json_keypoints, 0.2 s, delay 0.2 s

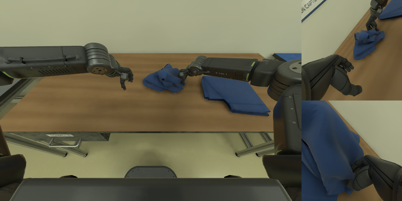R 652 -203 820, 1 1 -100, 98 18 1, 16, tips 13 24 105, 18 57 106, 4 49 106, -10 51 102, -23 50 92. L 499 113 933, 0 0 -100, -94 35 0, 48, tips 13 -9 105, 18 -69 105, 4 -70 105, -10 -71 102, -23 -71 92. Base. Head 0 52. Camera 129 0 1270, 62 0 -79, 0 -100 0
{"right": {"points": [651.1, -203.4, 940.4, 634.5, -205.8, 820.2, 669.9, -199.4, 820.6], "thumb": [13.1, 24.4, 104.7], "index": [18.0, 56.8, 106.2], "middle": [3.8, 49.0, 105.5], "ring": [-10.1, 50.9, 101.8], "little": [-23.4, 50.1, 92.2]}, "left": {"points": [498.5, 113.4, 1052.8, 466.5, 125.2, 932.8, 530.6, 101.6, 932.8], "thumb": [12.8, -8.8, 104.5], "index": [17.5, -69.3, 105.4], "middle": [3.7, -70.3, 105.2], "ring": [-10.3, -70.9, 102.4], "little": [-23.0, -71.4, 92.1]}, "base": [0.0, 0.0, 0.000], "head": [0.000, 0.900]}

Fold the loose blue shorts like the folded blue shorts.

{"right": {"points": [651.1, -203.5, 938.4, 641.7, -204.6, 818.3, 661.4, -201.0, 818.4], "thumb": [12.2, 32.4, 104.5], "index": [17.7, 45.4, 105.5], "middle": [3.7, 40.1, 105.4], "ring": [-10.1, 44.5, 101.9], "little": [-23.1, 40.5, 91.7]}, "left": {"points": [498.7, 113.1, 1052.7, 466.6, 124.9, 932.7, 530.8, 101.3, 932.7], "thumb": [12.9, -8.5, 104.5], "index": [17.6, -68.6, 105.4], "middle": [3.6, -70.3, 105.2], "ring": [-10.3, -70.7, 102.4], "little": [-23.1, -71.5, 92.1]}, "head": [-0.002, 0.900]}
